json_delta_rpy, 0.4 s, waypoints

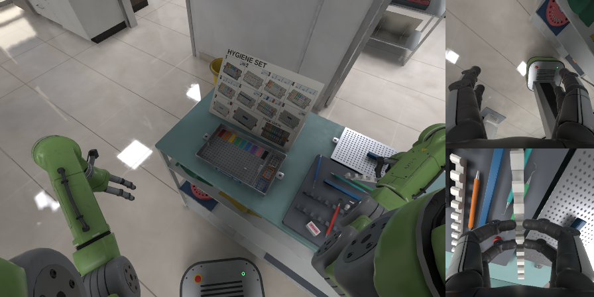R 356 -606 939, 0 -1 -100, 96 -27 0, 9, tips 18 -12 129, 18 12 130, -18 12 130, -18 -13 130. L 381 334 988, 0 0 -100, 0 -100 0, 126, tips 18 74 147, 18 -74 147, -18 -74 147, -18 74 147. Base. Head -6 57. Camera 101 -8 1642, 54 -5 -84, -10 -100 0

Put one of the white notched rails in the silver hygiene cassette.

{"right": {"position": {"x": 29.5, "y": 53.6, "z": 0.3}, "rotation": {"roll": 0.5, "pitch": 0.1, "yaw": 36.7}, "grip": 0.00, "thumb": {"thumb_x": 0.0, "thumb_y": 13.8, "thumb_z": -9.0}, "index": {"index_x": 0.0, "index_y": -22.1, "index_z": -15.1}, "middle": {"middle_x": 0.0, "middle_y": -22.0, "middle_z": -15.9}, "ring": {"ring_x": 0.0, "ring_y": 22.5, "ring_z": -16.4}}, "left": {"position": {"x": 0.4, "y": -0.4, "z": 0.0}, "rotation": {"roll": -0.1, "pitch": -0.1, "yaw": 0.0}}, "base": {"forward": 0.1, "left": 0.0, "turn_left": 0.0}}
